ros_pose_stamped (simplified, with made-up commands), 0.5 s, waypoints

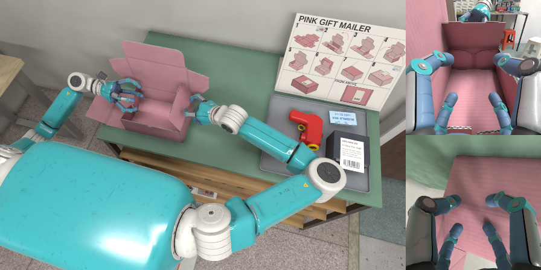R 446 -95 923, 34 74 -58, -69 62 37, 45, tips 0 -30 123, 30 0 123, 0 28 123, -30 0 123. L 424 115 941, 3 -99 -12, -71 -11 70, 71, tips 0 42 123, 42 0 123, 0 -42 123, -41 0 123. Base. Camera -16 -289 1723, 42 15 -90, 29 -96 -2
right_pose: {position: {x: 0.4465, y: -0.0947, z: 0.9230}, orientation: {x: -0.287, y: 0.841, z: 0.331, w: 0.317}}
right_gripper: {position: 0.0448}
right_thumb: {thumb_x: 0.0000, thumb_y: -0.0301, thumb_z: 0.1233}
right_index: {index_x: 0.0302, index_y: 0.0000, index_z: 0.1235}
right_middle: {middle_x: 0.0000, middle_y: 0.0281, middle_z: 0.1229}
right_ring: {ring_x: -0.0305, ring_y: 0.0000, ring_z: 0.1230}
left_pose: {position: {x: 0.4242, y: 0.1146, z: 0.9410}, orientation: {x: 0.694, y: -0.276, z: 0.266, w: 0.609}}
left_gripper: {position: 0.0708}
left_thumb: {thumb_x: 0.0000, thumb_y: 0.0421, thumb_z: 0.1231}
left_index: {index_x: 0.0416, index_y: 0.0000, index_z: 0.1234}
left_middle: {middle_x: 0.0000, middle_y: -0.0420, middle_z: 0.1232}
left_ring: {ring_x: -0.0410, ring_y: 0.0000, ring_z: 0.1226}
base: {forward: 0.0000, left: 0.0000, turn_left: 0.000}

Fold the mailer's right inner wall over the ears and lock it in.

right_pose: {position: {x: 0.4536, y: -0.0784, z: 0.9197}, orientation: {x: -0.316, y: 0.875, z: 0.187, w: 0.316}}
right_gripper: {position: 0.0547}
right_thumb: {thumb_x: 0.0000, thumb_y: -0.0300, thumb_z: 0.1235}
right_index: {index_x: 0.0303, index_y: 0.0000, index_z: 0.1234}
right_middle: {middle_x: 0.0000, middle_y: 0.0373, middle_z: 0.1253}
right_ring: {ring_x: -0.0301, ring_y: 0.0000, ring_z: 0.1236}
left_pose: {position: {x: 0.4239, y: 0.1146, z: 0.9286}, orientation: {x: 0.689, y: -0.270, z: 0.265, w: 0.618}}
left_gripper: {position: 0.0763}
left_thumb: {thumb_x: 0.0000, thumb_y: 0.0415, thumb_z: 0.1234}
left_index: {index_x: 0.0415, index_y: 0.0000, index_z: 0.1235}
left_middle: {middle_x: 0.0000, middle_y: -0.0479, middle_z: 0.1226}
left_ring: {ring_x: -0.0508, ring_y: 0.0000, ring_z: 0.1213}
